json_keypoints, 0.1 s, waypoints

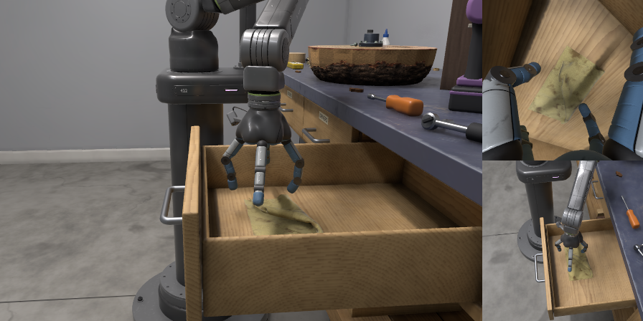R 531 133 672, 0 0 -100, 20 98 0, 95, tips 0 -56 147, 114 0 129, 0 55 147, -115 0 129. Camera 1273 22 953, -95 9 -30, 9 100 0
{"arm": {"points": [530.6, 133.0, 792.3, 519.1, 76.8, 672.2, 542.6, 189.4, 672.3], "thumb": [0.0, -56.0, 146.8], "index": [114.5, -0.1, 128.9], "middle": [0.1, 55.0, 146.7], "ring": [-114.9, 0.0, 128.9]}}

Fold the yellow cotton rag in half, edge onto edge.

{"arm": {"points": [537.7, 142.5, 793.8, 537.1, 82.7, 673.8, 538.8, 202.4, 673.8], "thumb": [0.0, -58.3, 146.7], "index": [113.6, -0.1, 129.8], "middle": [0.1, 56.9, 146.6], "ring": [-114.9, 0.0, 129.1]}}
